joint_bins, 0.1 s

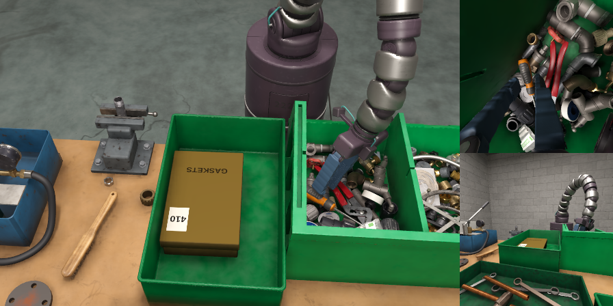R joints -23 12 -9 28 -9 11 -3, 480 106 91, 14 -31 -94, -66 68 -32, 40. Torso joints 113. Camera 1275 -99 1127, -65 -5 -76, -7 100 -1

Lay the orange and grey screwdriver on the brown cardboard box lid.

128 128 128 128 128 128 128 88 128
